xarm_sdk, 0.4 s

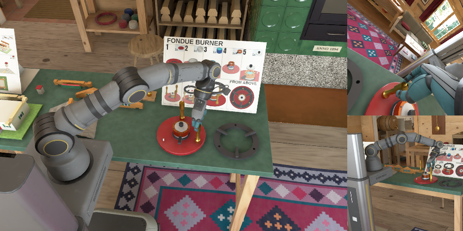R 295 -392 109, 0 0 -100, -94 33 0, 9, tips 12 25 104, 13 55 105, 5 38 53. Base. Camera -402 -422 936, 66 12 -74, 14 -99 -3
arm.set_servo_cartesian([294.7, -392.2, 109.3, -179.9, 0.1, -109.3])
arm.set_gripper_position(92)
arm.move_thumb(12.3, 25.0, 104.1)
arm.move_index(13.0, 54.9, 105.4)
arm.move_middle(5.2, 37.8, 53.1)
base.move(0.0, 0.0, 0.0)

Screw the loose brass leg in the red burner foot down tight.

arm.set_servo_cartesian([294.2, -391.7, 110.1, -180.0, 0.0, -75.9])
arm.set_gripper_position(139)
arm.move_thumb(11.3, 22.1, 104.0)
arm.move_index(13.4, 56.0, 105.4)
